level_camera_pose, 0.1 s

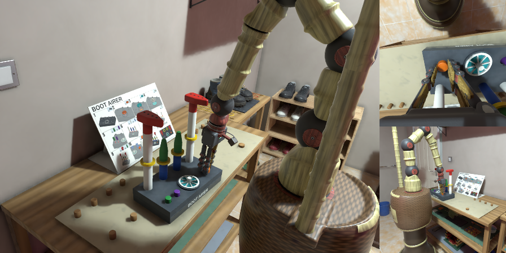R 106 649 939, -10 99 8, -62 0 -78, 29. Camera 741, 3 45 89, 100 -6 0
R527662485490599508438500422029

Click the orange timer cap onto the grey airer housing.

R527664485490599508438500422018
